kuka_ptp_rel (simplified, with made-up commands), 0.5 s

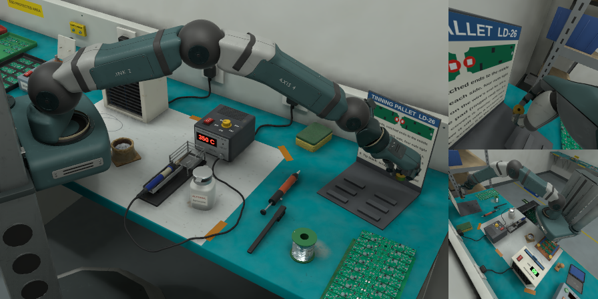R joints 32 64 57 16 35, 749 -387 84, 34 20 -92, 52 -86 1, 10, tips 15 29 124, 16 63 125, 7 44 63. Torso joints 574. Base. Camera -99 -1100 917, 37 71 -60, 89 -46 0

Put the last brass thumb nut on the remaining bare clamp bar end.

PTP_REL {A1 -4.10, A2 -17.66, A3 29.97, A4 -12.13, A5 0.16}
GRIP(0.0)
